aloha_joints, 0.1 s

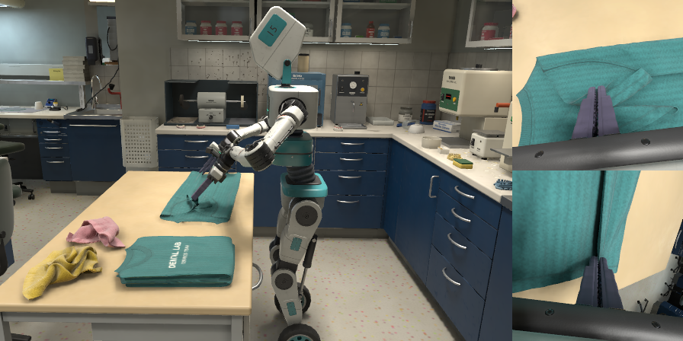R joints 19 59 -49 121 -164 61 -28, 489 -280 828, 66 0 -75, 75 0 66, 3. L joints 48 58 -82 130 15 -74 81, 458 215 855, 64 0 -77, 0 -100 0, 3. Torso joints 397. Base. Camera 203 1936 1442, 0 -97 -26, -100 0 2
[0.838, 1.006, -1.433, 2.262, 0.266, -1.283, 1.416, 0.02, 0.335, 1.038, -0.858, 2.107, -2.864, 1.056, -0.486, 0.02, 0.397, 0.000, 0.000, 0.000]

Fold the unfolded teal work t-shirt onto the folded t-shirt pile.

[0.824, 1.019, -1.440, 2.281, 0.247, -1.279, 1.421, 0.00, 0.319, 1.041, -0.849, 2.117, -2.862, 1.062, -0.487, 0.00, 0.397, 0.000, 0.000, 0.000]
